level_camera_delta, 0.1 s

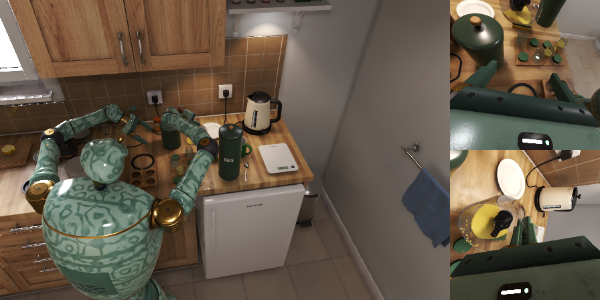R -120 1015 1329, 52 62 59, 42 -79 45, 3. L -373 1053 1281, 78 62 -6, -3 -5 -100, 110. Base. Camera 1215, 2 67 74, 100 -2 0

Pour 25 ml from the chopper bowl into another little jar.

R505512518501502499497 L500500500 B500500500
